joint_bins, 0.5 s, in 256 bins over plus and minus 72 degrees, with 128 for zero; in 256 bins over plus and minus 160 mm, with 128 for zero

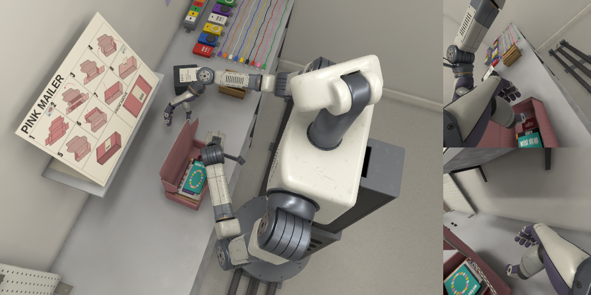R joints 14 28 -16 78 86 -56 -9, 538 -168 899, -19 74 -64, 97 25 0, 57, tips 15 11 124, 21 83 125, 4 82 125, -13 83 122, -27 86 109. L joints 14 8 -57 100 27 -62 -28, 356 -128 869, 14 -4 -99, -12 99 -5, 36, tips 15 -22 125, 21 -72 125, 4 -73 125, -12 -74 122, -27 -76 109. Torso joints 842. Base. Camera 164 412 2122, 13 -40 -91, -94 -33 1

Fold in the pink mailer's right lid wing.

128 128 128 128 128 128 128 150 128 128 128 128 128 128 128 128 128 128 128 128 128 128 128 113 125 137 137 104 123 158 95 128 128 128 128 128 128 128 128 128 128 129 128 128 129 128 128 128 128 128
